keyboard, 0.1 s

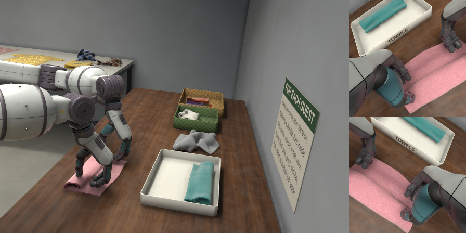R -233 561 941, -39 91 13, 92 40 -5, 33, tips 21 31 153, 30 86 154, 6 84 154. L -203 563 1118, -42 91 0, -88 -40 25, 33, tips 21 -31 153, 30 -85 154, 6 -85 154. Base. Camera 1402, 3 33 94, 100 -9 0

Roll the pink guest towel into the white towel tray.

R> d2 r1 s1 l2 x1 L> d1 r1 l2 x1 index 0 1 0
